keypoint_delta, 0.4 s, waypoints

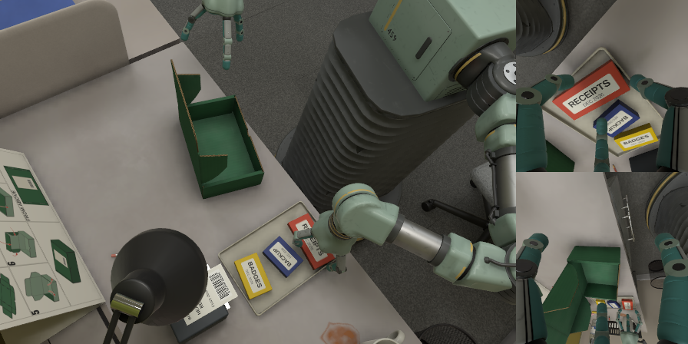R -4 741 703, -7 95 -29, 97 0 -24, 142, tips 0 -82 146, 71 41 147, -71 41 147. L 258 860 242, -1 100 0, 39 0 -92, 82, tips 0 49 146, 42 -24 146, -42 -25 146. Base. Camera 1660, 12 89 44, 99 -13 0

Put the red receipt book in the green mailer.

R500500500t500501500i500500500m500500500 L499522500502500511498500489t500495500i495503500m505503500 B500500500
